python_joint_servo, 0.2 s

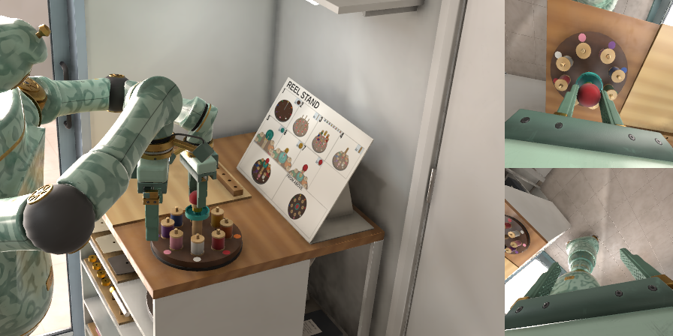R joints 130 43 -93 114 -101 121 -149, 376 -168 366, 0 0 -100, 0 -100 0, 110. L joints 70 56 -64 110 119 -121 -65, 446 286 133, 0 0 -100, -40 92 0, 39. Torso joints 353. Base. Camera 454 -1327 1086, 6 88 -47, 100 -5 5
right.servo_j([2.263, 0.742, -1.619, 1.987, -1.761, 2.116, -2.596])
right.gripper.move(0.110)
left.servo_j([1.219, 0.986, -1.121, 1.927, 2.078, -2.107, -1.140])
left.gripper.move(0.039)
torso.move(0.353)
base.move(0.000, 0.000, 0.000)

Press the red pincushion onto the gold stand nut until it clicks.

right.servo_j([2.262, 0.742, -1.619, 1.988, -1.762, 2.115, -2.595])
left.servo_j([1.219, 0.986, -1.121, 1.926, 2.079, -2.108, -1.141])
left.gripper.move(0.049)
